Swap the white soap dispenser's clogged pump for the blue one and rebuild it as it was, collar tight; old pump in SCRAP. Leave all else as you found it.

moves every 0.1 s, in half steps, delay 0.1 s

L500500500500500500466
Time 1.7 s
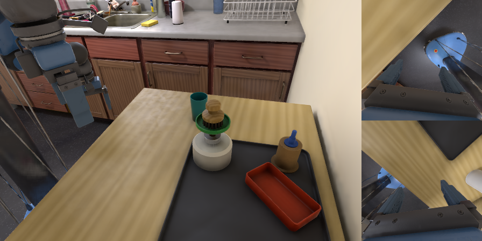C537 R447557337501600500564499423094e372525351 L408620432501600500406500466094e333571459

R497508497502502493500 L505490485497514497500
R490522495505506485500 L516476462493536492500
R485534493509508478500 L522464440491558488500
R484538491510510475500 L529454425489572483500
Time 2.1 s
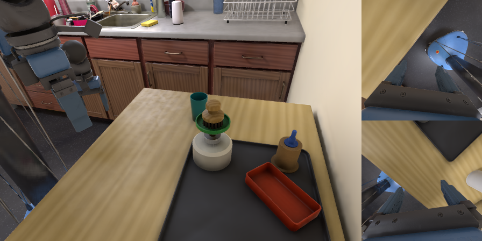C537 R445562337512599503561495421094e366534350 L411615424505600494401505491060e336572460

R481542490511510472500 L531450418490576478500
R481544488512510470500 L533450417492576478500
R479546491512510470500 L534450419493578475500
R479544491513510472500 L534448419494578472500
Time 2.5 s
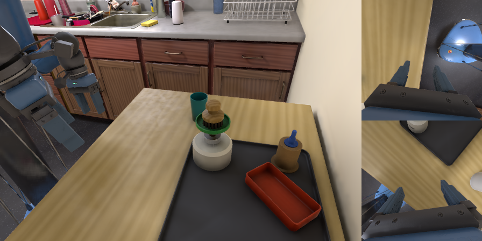C537 R441571334534594510552490415094e352551349 L418604406516597482415523547060e346574458

R479544491515510471500 L531448418497576469500
R479542491516510468500 L531448418498574467500
R479542491517510470500 L532448420501574463500
R479542491517510470500 L532448420502572461500
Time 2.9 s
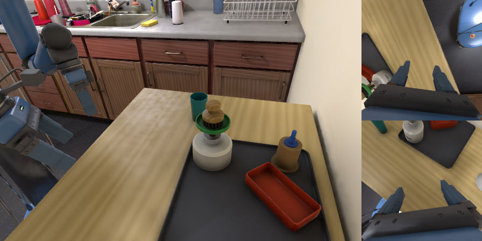C537 R436581332555582517543489411094e335563349 L425593388525592469462539584060e357576453

R479542489517510470500 L533448417504570460500
R479542489517508470500 L533448417507570457500
R479542489517508470500 L534446419508568454500
R477542490517508472500 L532446422509566452500
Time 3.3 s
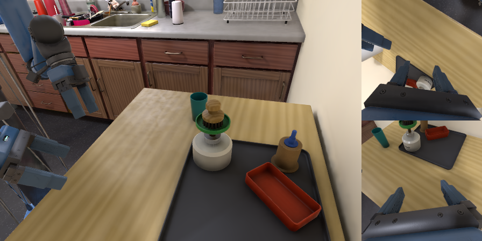C537 R432590330573565522535492407094e319570352 L433581369534584457523537590060e366576443

R478538491518506474500 L532448420513564448500
R480536493516504475500 L530448420514562448500
R482530492515504477500 L527452430513552455500
R484526491512504481500 L522462445509540462500
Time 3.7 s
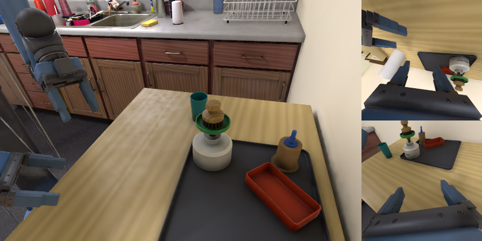C537 R428598328584549525531497405094e311573354 L439571354541575448567514573060e372574436

R489518493508504488500 L513476467505524474500
L505492490503510490500
hold
hold
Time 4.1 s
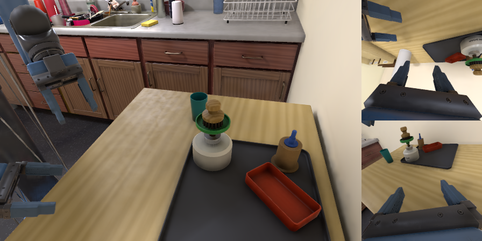C537 R426601327588541526528500404094e308574356 L441567348544571445579500562060e375573431

hold
hold
hold
B504503503
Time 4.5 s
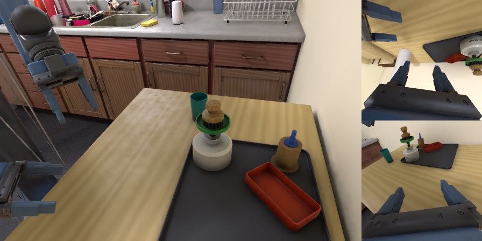C537 R426601327587541526528500404094e308574356 L441567348544571444578500562060e375573431

L500498500 B509508508
B516513513
R509502501500500500500 B521517516
B526521520
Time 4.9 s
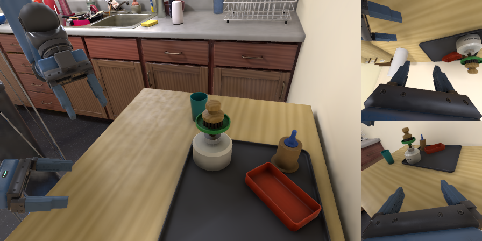C537 R436600331587540529532500405094e318574355 L450566352546571446576500565060e383573433

L508504499500500500500 B529525524
R503502501 B531527526
B532527526
B533527526
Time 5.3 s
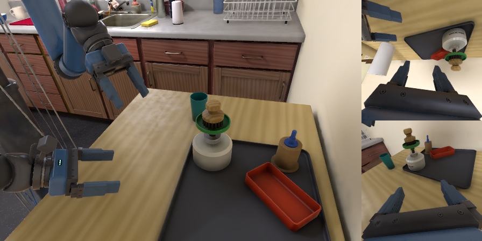C537 R462601341584541536539500408094e341574356 L475567364550571450571500570060e400573439

B532527526
B529525525
B526522522
B523519518
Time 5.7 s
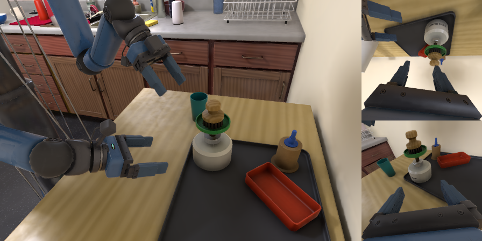C537 R485601353581541542546500411094e363574359 L496567376553571454565500576060e415573446

B518515514
B512510510
B505505505
hold
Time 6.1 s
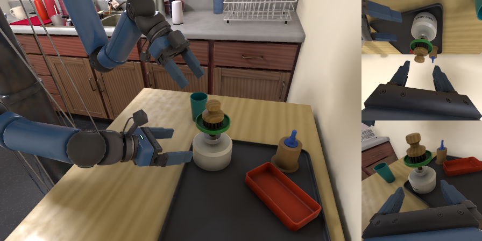C537 R495601359580541544549500413094e373574361 L505568383555571455563500578060e422573449

hold
hold
hold
hold
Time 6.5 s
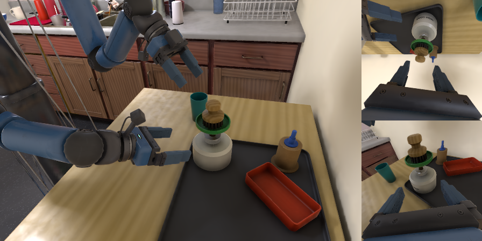C537 R493600358580541544549500413094e372574361 L503567382555570455563500578060e422573449

R507502503500500500496 L506502499
R518504510505500491500 L513504490
R531506516510500482500 L521508479
R533508516511500480500 L530514469
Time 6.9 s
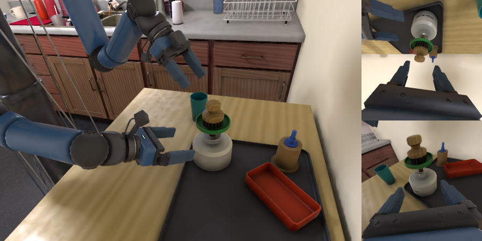C537 R498601361582534546549500413090e374573361 L507568380555571455563500578060e424573447

R532508514510500482500 L535514465
R533508516510500482500 L532514471
R530508514510500484500 L523508481
R517504508505500491500 L511504492
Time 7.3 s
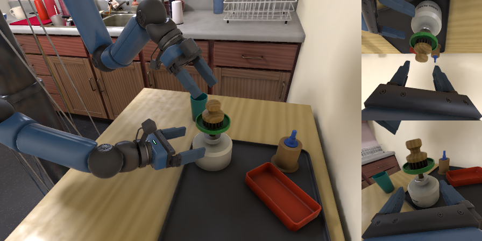C537 R505603364586519548549501413090e381572359 L514571374555571456563500578060e428571444

hold
R496498503
hold
hold
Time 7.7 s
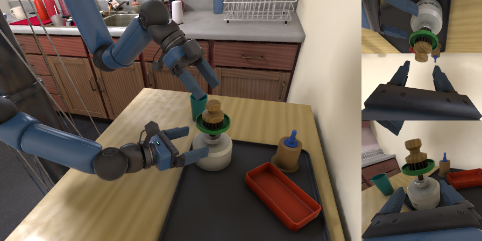C537 R505603364586518548549500413090e381571359 L514571374555571455563500578060e428571443

hold
L502500500
R500500500
R498500500
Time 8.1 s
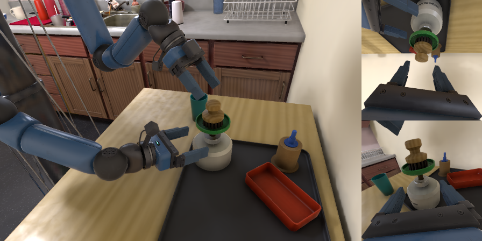C537 R505603364586518548549500413090e381571359 L514571374555571455563500578060e428570443

hold
hold
hold
R518500510502502498500 L505518493
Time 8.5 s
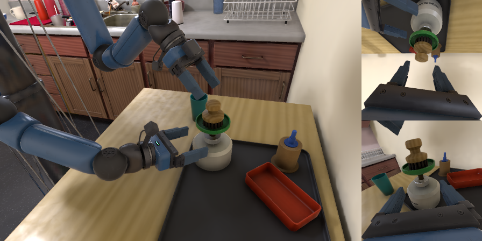C537 R505603364586518548549500413090e381571359 L514571374555571455563500578060e428570443

R535500521503502495500 L512534486
R544502526501500496500 L514536486
R542504524501500496500 L514532488498502498500
R535506519 L512526488
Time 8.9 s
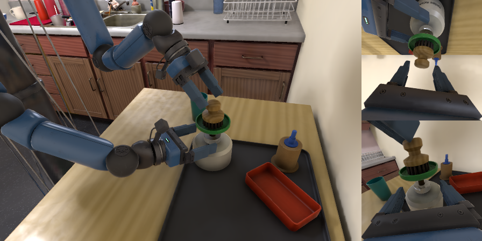C537 R512604368587515548548500412090e387569359 L516578371555570455563500578060e428570443

R526506514 L511520490500500500500
R513502508 L505510493
L502504498
hold
